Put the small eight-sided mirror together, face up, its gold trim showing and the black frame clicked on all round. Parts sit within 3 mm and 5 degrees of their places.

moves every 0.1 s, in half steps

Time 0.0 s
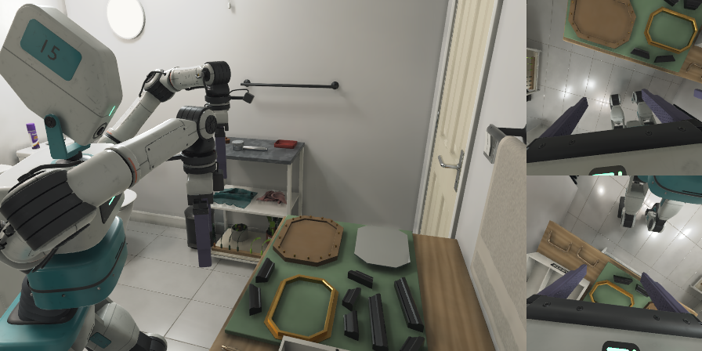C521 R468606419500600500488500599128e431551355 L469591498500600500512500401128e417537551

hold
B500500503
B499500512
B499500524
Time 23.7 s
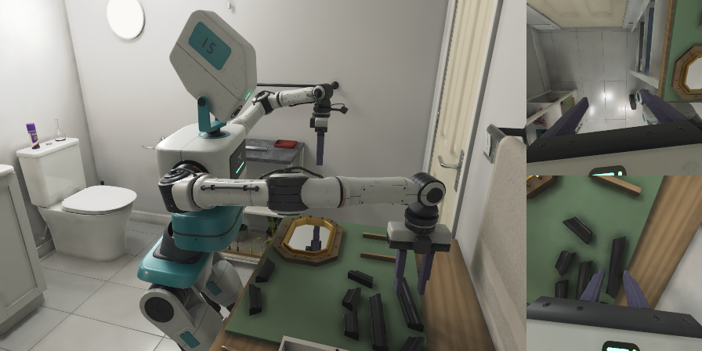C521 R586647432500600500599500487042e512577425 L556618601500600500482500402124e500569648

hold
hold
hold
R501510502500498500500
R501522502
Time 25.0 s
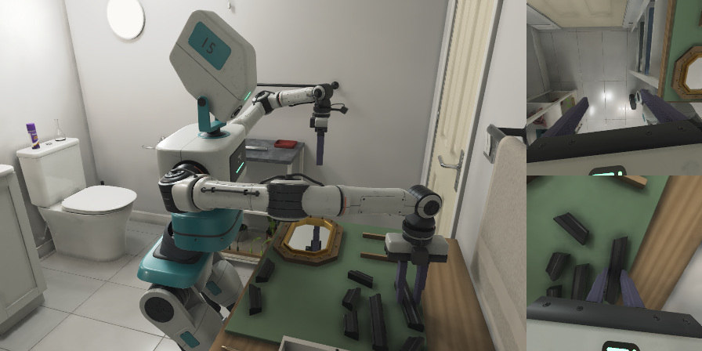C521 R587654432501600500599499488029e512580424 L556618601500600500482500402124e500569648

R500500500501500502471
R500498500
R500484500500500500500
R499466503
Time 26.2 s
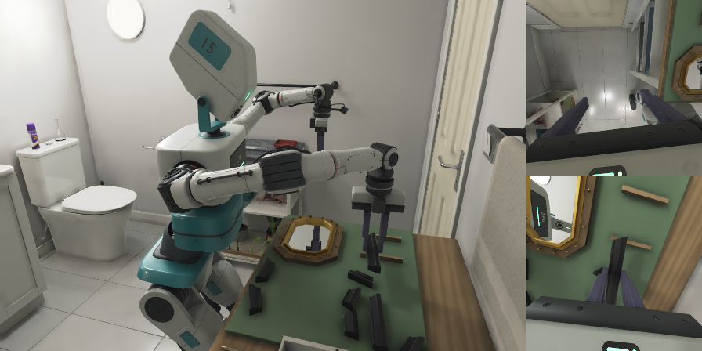C521 R571639468500600499598500479029e509566426 L556618601500600500482500402124e500569648

R447500626501510502500e512476542
R448500623503510501500
R451502614502508499500
R459506599500508500500
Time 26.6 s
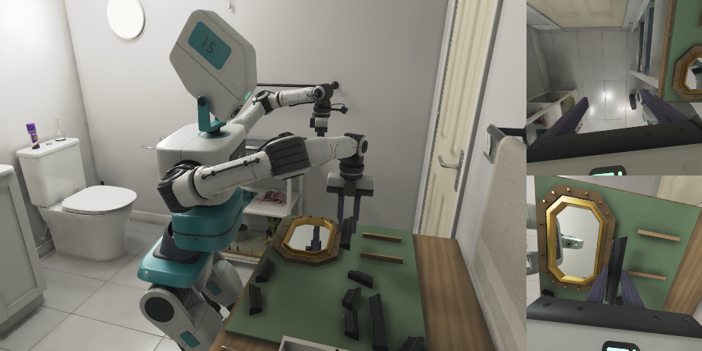C521 R560639495500600499596499472029e512561436 L556618601500600500482500402124e500569648

R470514573501506502500
R481522545
R493522519
R500516504
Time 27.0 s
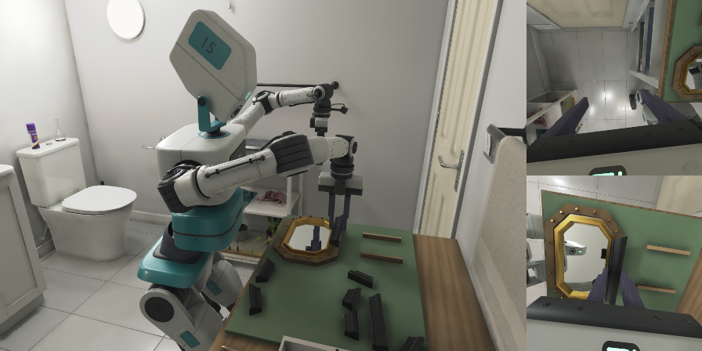C521 R557643503500600500595500470029e515562443 L556618601500600500482500402124e500569648

R500510500
hold
hold
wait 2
R500504500499502498500
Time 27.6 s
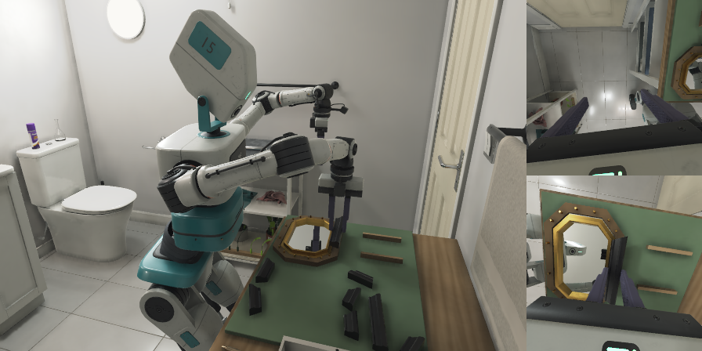C521 R557644503500600500595500470029e515563443 L556618601500600500482500402124e500569648

R501512502
R501514502
R500512500
R497508499
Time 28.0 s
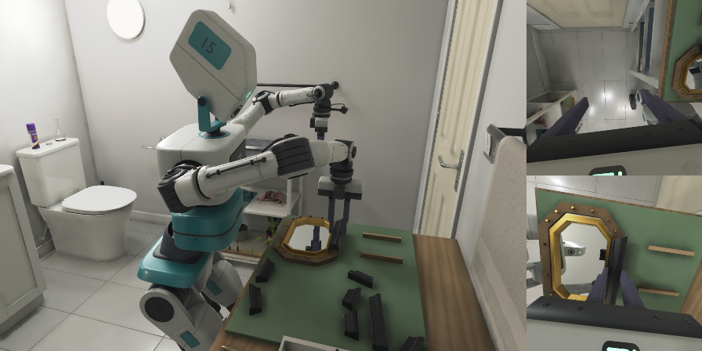C521 R557647503500600499595500469029e515564443 L556618601500600500482500402124e500569648

R497506499
R498506501
R498506501
R498508501
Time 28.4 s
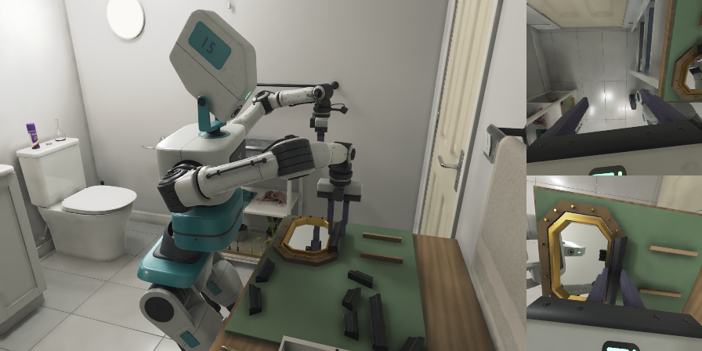C521 R556648504500600499595500469029e516564443 L556618601500600500482500402124e500569648

R500512500
R500518500
R500522500
R500528500e503506505
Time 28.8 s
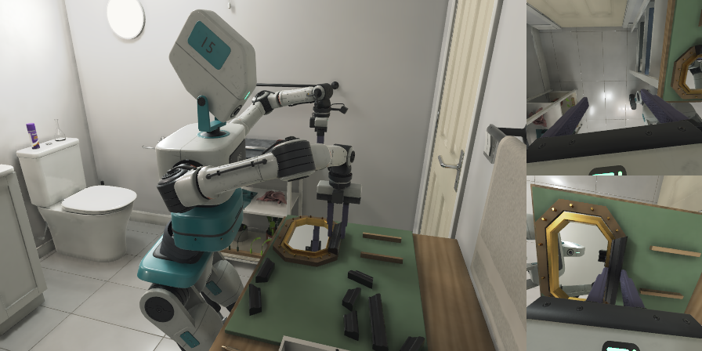C521 R556650504500600499595499469029e516565443 L556618601500600500482500402124e500569648

R500536500
hold
hold
R499522498
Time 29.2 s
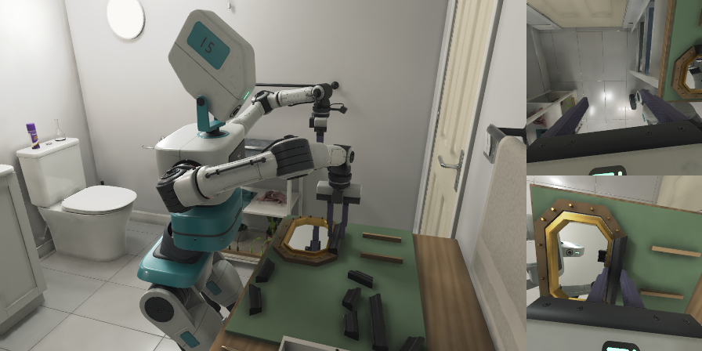C521 R556650504501600499595499469029e516565443 L556618601500600500482500402124e500569648

R499510498
R500502500
R500496500
R500494500
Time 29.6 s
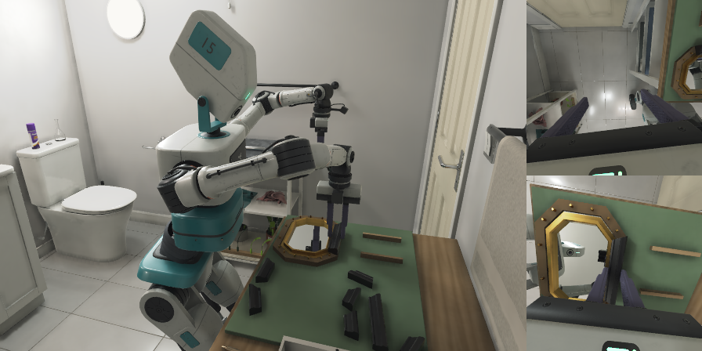C521 R556650504501600499595499469029e516564443 L556619601500600500482500402124e500569648

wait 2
R500498500
R500502500501500502510
R500502500500500500509
hold
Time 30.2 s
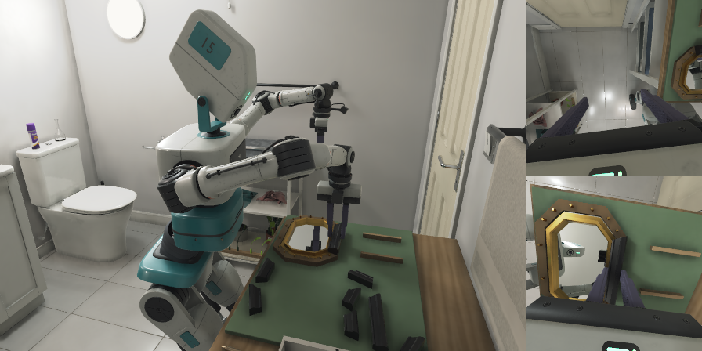C521 R556650504501600500595499469029e516565443 L556618601500600500482500402124e500569648

hold
hold
hold
R499498498500500500504
R499484498
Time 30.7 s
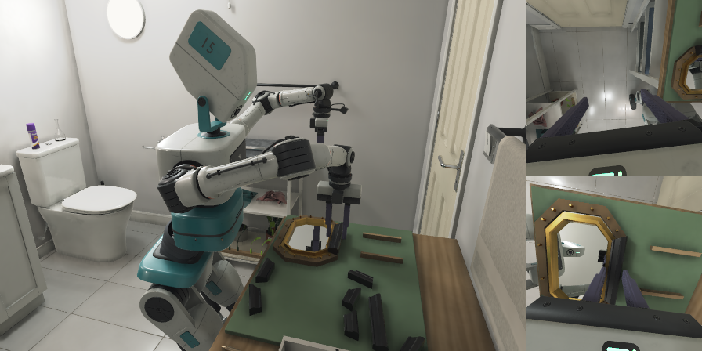C521 R556650504501600500595499469038e516565443 L556618601500600500482500402124e500569648

R501466494
R506452472500502500500
R510448444500506500500
R516464409501510502500
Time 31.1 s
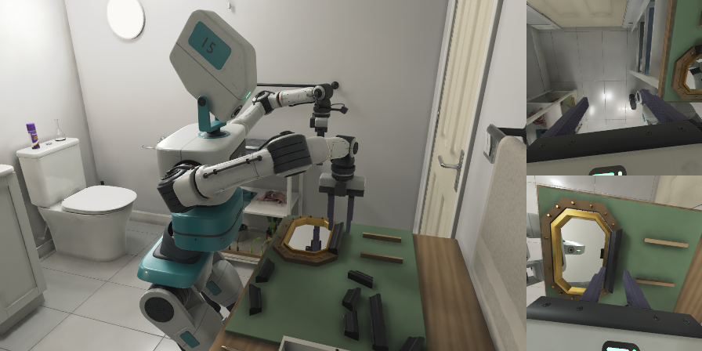C521 R557641497501600500594499467042e512561438 L556618601500600500482500402124e500569648

R521484383501514502500
R524496366498516501500e463504426
R525500359498516501500e462508432
R525500356500516500500e462512436
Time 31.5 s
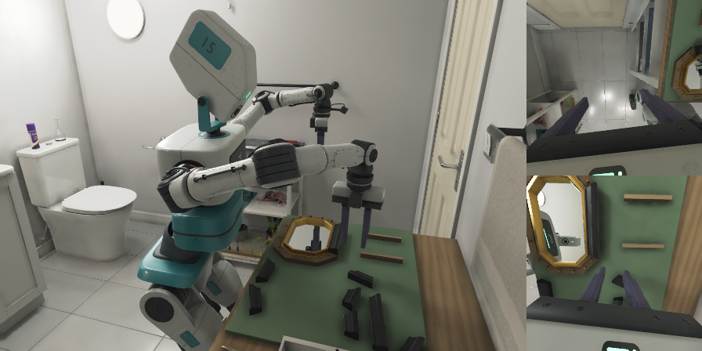C521 R563639469500600500590500457042e504562422 L556618601500600499482499402124e500569648

R526500354500516500500
R526500354497516499500
R526502354497518499500
R527500355498518501500
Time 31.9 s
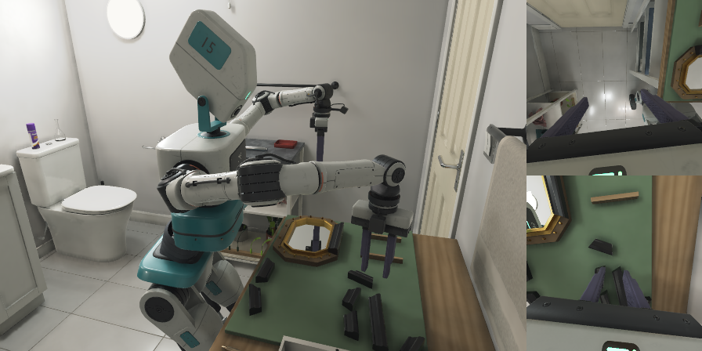C521 R568639436500600500584500445042e497566410 L556618601500600500482500402124e500569648

R526500358500516500500
R524504369499514498500
R522510385497512499500
R518524408497510499500
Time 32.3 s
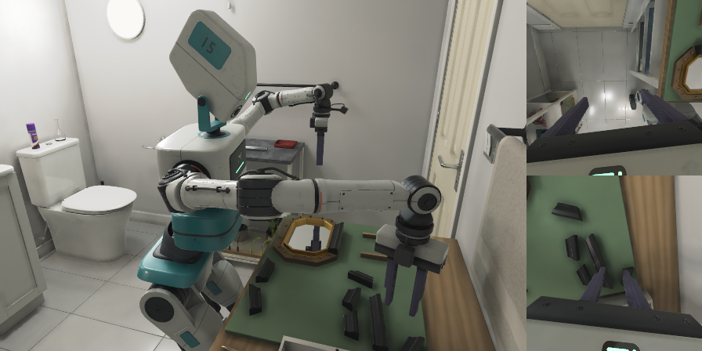C521 R573640406500600501577501436042e498572409 L556618601500600500482500402124e500569648

R516534435497508499500
R511532465
R505522490
R502510499499500498500
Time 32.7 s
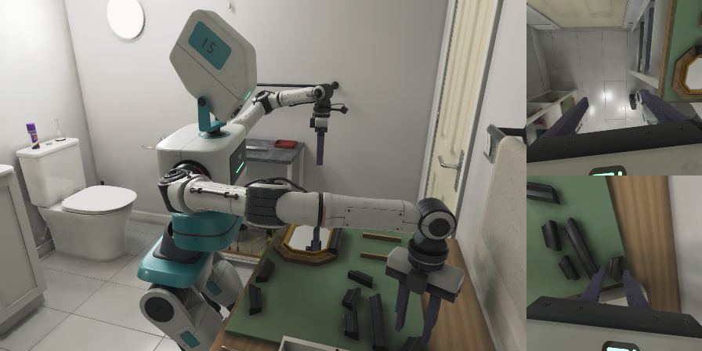C521 R575646397500600500574500433042e501577410 L556618601500600500482500402124e500569648

R500504500
hold
hold
hold
R503512501
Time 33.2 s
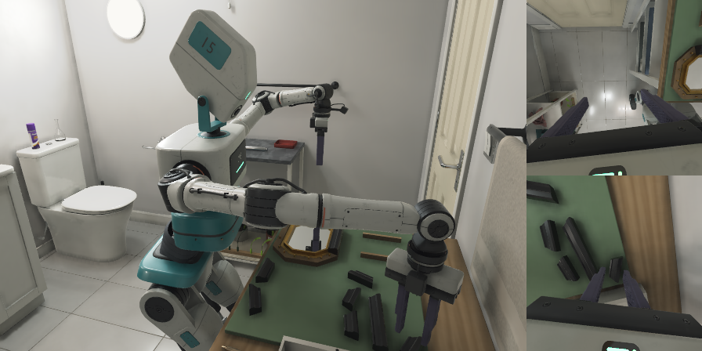C521 R575647397500600500574500433042e501577410 L556618601500600500482500402124e500569648

R504524500
R504530500
R502528499e507506503
R500522500
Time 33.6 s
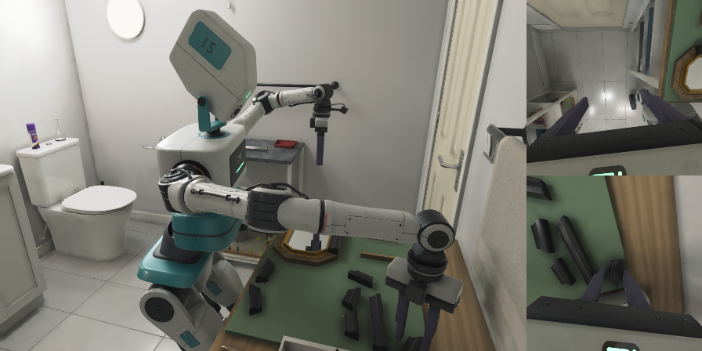C521 R576653397500600500574500433042e502580411 L556619601500600500482500402124e500569648

R500514500500500500460
R500508500500500500460
R502502499500500500460
R500500500500500500466
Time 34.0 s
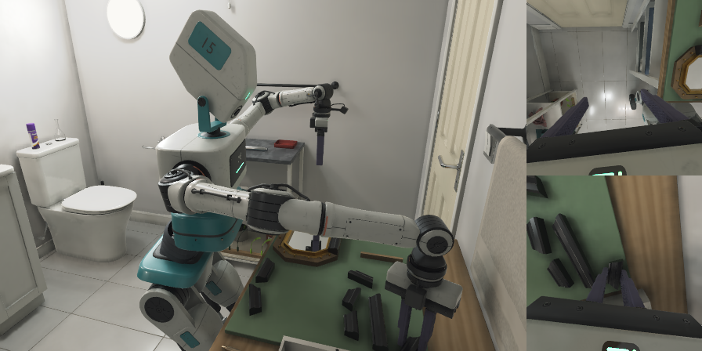C521 R576655396500600500574500433029e502580411 L556618601500600500482500402124e500569648

R500496500
R500480500
R499460503
R491446513500506500500
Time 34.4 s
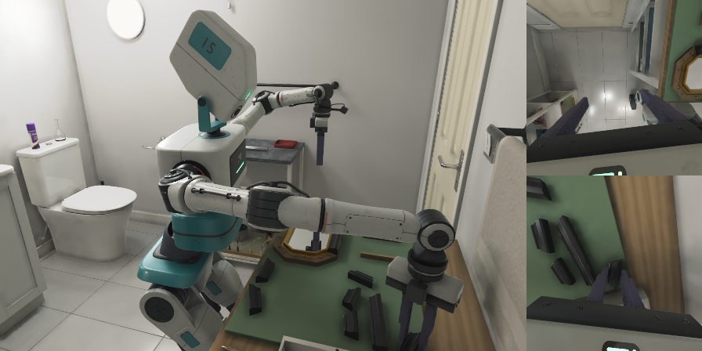C521 R576650397500600500574500433029e502578411 L556618601500600500482500402124e500569648

R483440525500516500500
R464450551500532500500
R446466576500546500500
R430482599501558502500
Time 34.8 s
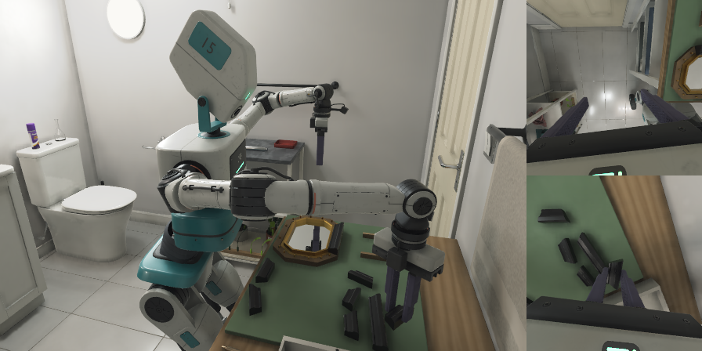C521 R568639408501600499557499418029e493569405 L556618601500600500482500402124e500569648

R421494614503568501500e449466475
R416500622503574501500e458466486
R414500625504574502500
R415502627502574503500
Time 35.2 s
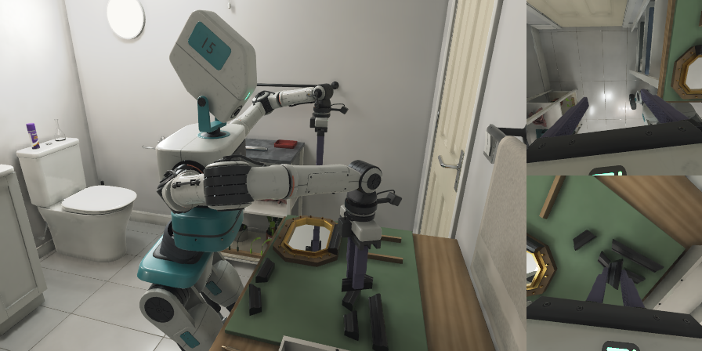C521 R550639434501600499507499400029e483562401 L556619601500600500482500402124e500569648

R416502626501574502500
R415500624503574501500e503458527
R415500624503574501500e510450539
R416500622501574502500e520448551
